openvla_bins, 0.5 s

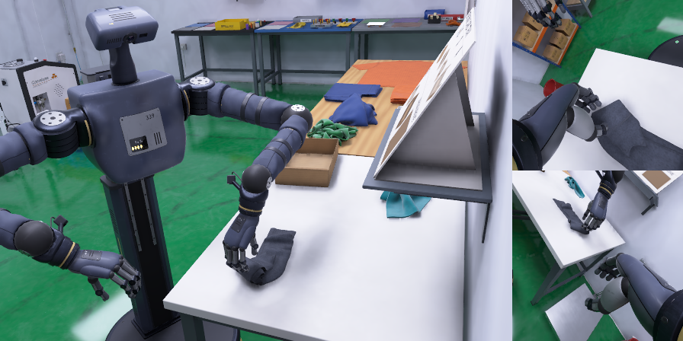R -311 274 1048, 25 87 43, 96 -28 1, 52, tips 15 13 125, 21 80 125, 4 80 125, -13 81 122, -27 83 109. L -26 227 1201, 30 78 55, 73 -56 39, 37, tips 15 -21 124, 21 -73 125, 4 -73 125, -12 -72 122, -27 -74 109. Base. Camera 1575, -8 -90 -42

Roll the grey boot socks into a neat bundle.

128 128 128 128 128 128 139 128 128 128 128 128 128 128 128 128 128 128 128 128 128 128 134 124 137 105 111 151 66 128 122 128 128 136 128 128 136 128 128 132 128 128 132 128 128 128 128
